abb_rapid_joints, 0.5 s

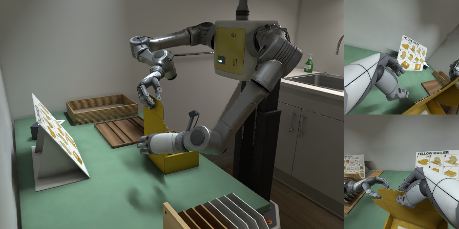R joints 76 33 -86 113 22 -56 136, 613 150 1072, 2 67 -74, 100 -5 -1, 2, tips 17 39 134, 25 58 136, 6 56 136, -12 56 132. L joints 72 64 -121 78 48 47 106, 682 284 978, -18 -89 -42, -98 20 -1, 48, tips 13 -18 134, 25 -82 135, 7 -83 135, -12 -83 131. Torso joints 800. Base. Camera 1070 1127 1396, -46 -83 -33, -88 48 0
T_ROB_R: MoveAbsJ [76.0,33.2,-86.1,112.6,22.0,-56.1,135.7], vmax, fine, tool0;
T_ROB_R: g_MoveTo 2.3;
T_ROB_R: Set_thumb [16.6,38.6,134.4];
T_ROB_R: Set_index [24.5,58.2,135.6];
T_ROB_R: Set_middle [6.2,55.9,135.7];
T_ROB_R: Set_ring [-11.7,56.0,131.8];
T_ROB_L: MoveAbsJ [72.1,63.8,-121.5,78.1,48.4,47.3,106.4], vmax, fine, tool0;
T_ROB_L: g_MoveTo 48.1;
T_ROB_L: Set_thumb [13.3,-18.4,133.7];
T_ROB_L: Set_index [24.8,-82.4,135.1];
T_ROB_L: Set_middle [6.9,-83.0,135.2];
T_ROB_L: Set_ring [-11.6,-83.1,131.5];
Set_torso [799.8];
Set_base [0.0,0.0,0.0];

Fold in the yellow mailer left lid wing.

T_ROB_R: MoveAbsJ [76.0,33.1,-86.0,112.6,22.2,-56.5,135.9], vmax, fine, tool0;
T_ROB_R: g_MoveTo 0.0;
T_ROB_R: Set_thumb [21.7,79.2,112.0];
T_ROB_R: Set_index [20.4,36.0,123.2];
T_ROB_R: Set_middle [5.3,43.4,127.7];
T_ROB_R: Set_ring [-10.9,47.2,128.0];
T_ROB_L: MoveAbsJ [72.2,64.1,-120.9,80.0,48.7,45.4,105.9], vmax, fine, tool0;
T_ROB_L: g_MoveTo 48.5;
T_ROB_L: Set_thumb [13.1,-18.0,133.6];
T_ROB_L: Set_index [25.0,-81.9,135.0];
T_ROB_L: Set_middle [6.9,-82.3,135.0];
T_ROB_L: Set_ring [-11.6,-82.8,131.3];
Set_base [0.0,-0.1,0.0];
